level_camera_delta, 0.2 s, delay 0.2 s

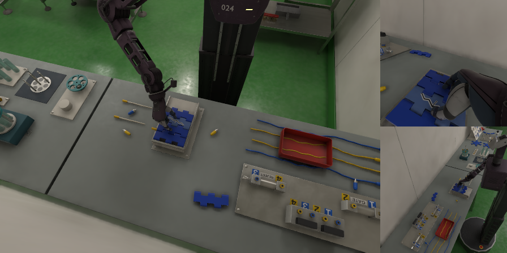R -87 749 385, 48 87 -14, -28 0 -96, 29, tips 13 11 105, 13 68 105, 5 36 62, -8 34 55, -18 33 50. Base. Camera 808, -2 90 44, 100 2 0

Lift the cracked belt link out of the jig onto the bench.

R506503520500500500500t500500500i500499500m500500500r500500500l500500500
